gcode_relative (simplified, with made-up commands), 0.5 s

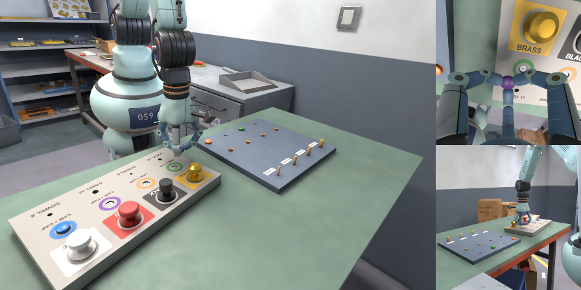R 422 -60 61, 1 1 -100, -7 -100 -1, 17, tips 0 -18 131, 14 8 132, -14 8 131. Base. Camera 922 -316 383, -70 53 -47, 59 81 4

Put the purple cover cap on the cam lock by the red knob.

G91 G1 X38.5 Y-110.5 Z-3.5 A-0.3 B0.1 C0.0 S2.5
